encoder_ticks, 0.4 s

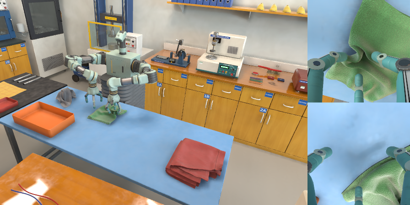R joints 101 12 -101 97 -110 97 133, 467 5 52, 0 -1 -100, -19 98 -1, 116, tips 0 -65 147, 58 33 147, -58 33 147. L joints 105 42 -108 107 -111 94 1, 480 212 49, 0 0 -100, 83 -55 0, 54, tips 0 37 147, 29 -17 147, -30 -17 146. Torso joints 247. Base. Camera 1631 1059 940, -79 -35 -50, -44 90 5
3194,2182,896,3146,796,3147,3560,116,0,-65,147,58,33,147,-58,33,147,3240,2527,816,3270,790,3121,2059,54,0,37,147,29,-17,147,-30,-17,146,247,0,0,2048

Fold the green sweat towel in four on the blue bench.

3208,2158,892,3129,816,3143,3428,94,0,-54,147,48,28,147,-48,28,147,3250,2543,813,3274,792,3127,2043,77,0,48,147,41,-23,147,-41,-24,146,247,0,0,2048
